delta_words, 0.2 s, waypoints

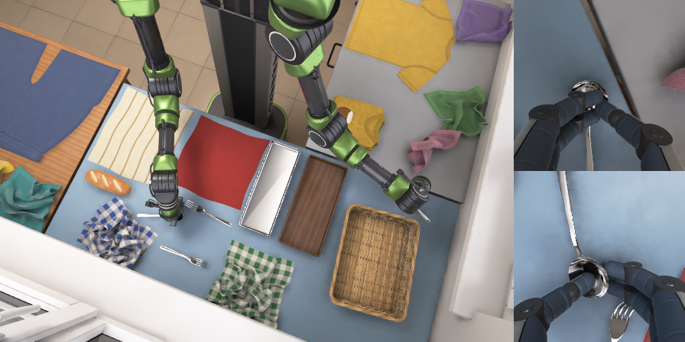R -287 1249 139, 0 100 0, 9 0 100, 9, tips 0 -13 142, 12 14 144, -12 13 145. L 572 1231 220, 12 99 10, 78 -15 61, 0, tips 0 4 145, 12 -5 146, -12 -5 146. Base. Camera 1268, 1 97 23, 100 -1 0

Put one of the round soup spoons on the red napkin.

R left 1 up 1 near 2 close 8t500505499i500495499m500495499 L right 0t500498499i500502499m500502499 B500500500
